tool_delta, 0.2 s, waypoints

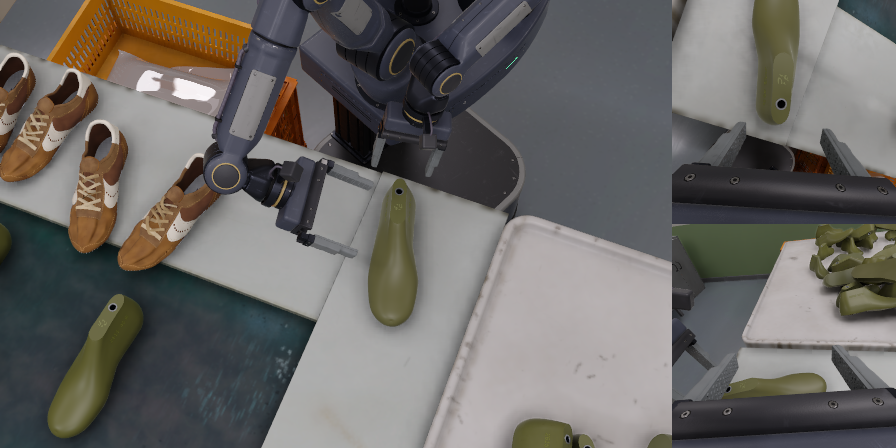R -22 1288 632, 88 44 -19, -22 3 -97, 110. L 59 1399 791, -23 95 -23, -97 -21 11, 87. Camera 1534, -4 90 43, 100 4 0

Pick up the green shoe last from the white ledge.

R500500500500500500500 L507500501501504501497
